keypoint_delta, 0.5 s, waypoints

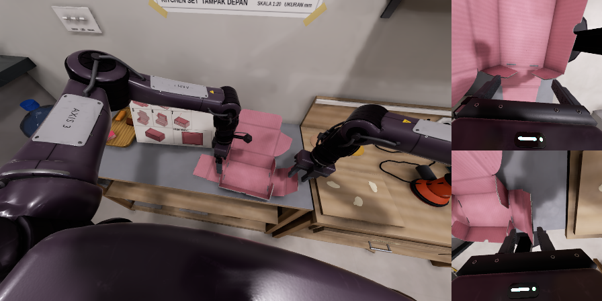R 271 527 254, -19 98 -2, 95 18 -26, 43. L -11 561 347, -4 99 -13, -26 -14 -96, 109. Base. Head 13 54. Camera 657, 0 82 58, 100 0 0

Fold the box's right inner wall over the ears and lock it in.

R558523462495462610498485609 L496515481512520550503484515 B500500500
